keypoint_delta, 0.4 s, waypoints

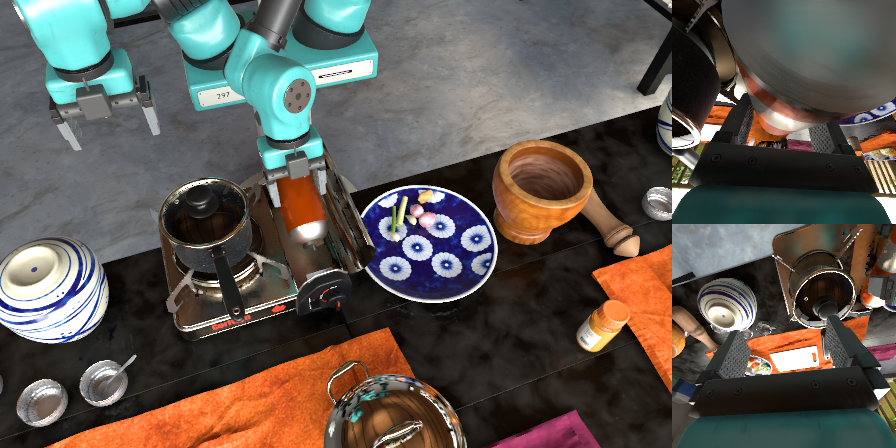R -309 500 533, 0 100 0, 96 0 28, 94. L -70 678 569, 7 98 -19, 94 0 34, 69. Camera 851, 0 81 59, 100 1 0

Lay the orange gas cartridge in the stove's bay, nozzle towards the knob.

R500500500 L504526486481504523500504530
